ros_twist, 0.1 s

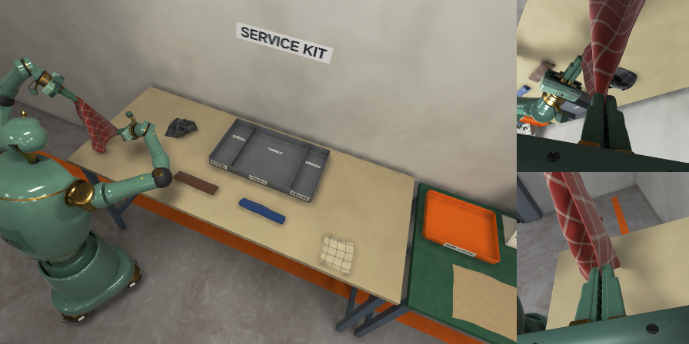R 525 -98 173, 1 90 -43, 100 -4 -6, 2. L 499 68 348, 29 -54 -79, 88 47 1, 2. Base. Camera -287 -1095 1287, 60 17 -78, 35 -93 7

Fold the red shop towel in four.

right_twist: {linear: {x: -0.003, y: -0.049, z: 0.095}, angular: {x: -0.66, y: -0.19, z: 0.07}}
right_gripper: {position: 0.000}
left_twist: {linear: {x: 0.022, y: 0.044, z: -0.030}, angular: {x: -0.02, y: -0.10, z: -0.45}}
left_gripper: {position: 0.000}
cmd_vel: {linear: {x: 0.000, y: 0.000}, angular: {z: 0.00}}
